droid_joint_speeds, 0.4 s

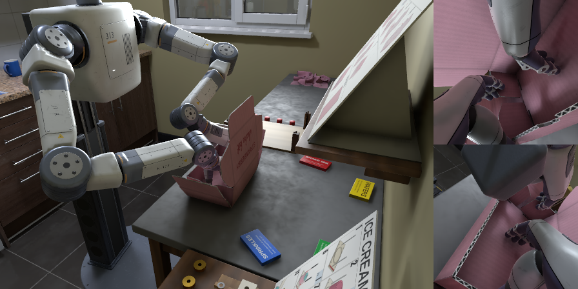R joints 38 41 -64 101 69 -51 -36, 461 -83 16, 8 0 -100, 16 99 2, 94, tips 14 -7 123, 22 102 125, 4 102 125, -12 103 122, -28 101 104. L joints 71 9 -112 103 32 -110 91, 448 66 60, 2 57 -82, -100 -2 -4, 96, tips 13 10 124, 23 -110 122, 2 -103 126, -13 -104 121, -28 -103 103. Torso joints 753. Base. Camera 713 -860 602, -27 84 -47, 95 30 -2

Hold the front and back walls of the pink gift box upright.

[0.07, 0.02, 0.02, 0.12, -0.05, -0.09, 0.12, 0.01, 0.000, 0.000, 0.000, 0.000, 0.000, 0.000, 0.001, 0.003, 0.001, 0.000, 0.000, 0.000, 0.000, 0.000, 0.000, 0.00, 0.00, 0.00, 0.01, 0.00, -0.01, 0.01, 0.00, 0.001, 0.017, -0.005, 0.001, -0.007, -0.001, -0.002, -0.006, -0.001, 0.000, 0.000, 0.000, 0.000, 0.000, 0.000, 0.001, 0.000, 0.000, 0.000]
